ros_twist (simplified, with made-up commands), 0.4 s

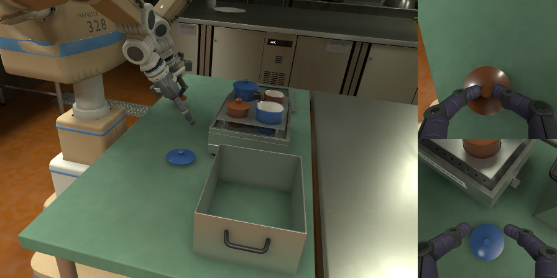R 403 -135 941, 44 30 -85, 55 -83 -1, 43, tips 0 -30 146, 0 30 146. L 250 220 857, 13 41 -90, 96 -29 0, 12, tips 0 14 145, 0 -15 145. Base. Camera 642 -928 1343, -19 85 -50, 97 25 6

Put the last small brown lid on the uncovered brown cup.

right_twist: {linear: {x: -0.042, y: -0.030, z: -0.184}, angular: {x: 0.11, y: -0.21, z: -0.37}}
right_gripper: {position: 0.044}
right_thumb: {thumb_x: 0.000, thumb_y: 0.000, thumb_z: 0.000}
right_index: {index_x: 0.000, index_y: 0.000, index_z: 0.000}
left_twist: {linear: {x: 0.075, y: -0.022, z: 0.212}, angular: {x: 0.01, y: -0.01, z: -0.50}}
left_gripper: {position: 0.000}
left_thumb: {thumb_x: 0.000, thumb_y: -0.019, thumb_z: -0.012}
left_index: {index_x: 0.000, index_y: 0.027, index_z: -0.019}
cmd_vel: {linear: {x: 0.000, y: 0.000}, angular: {z: 0.000}}
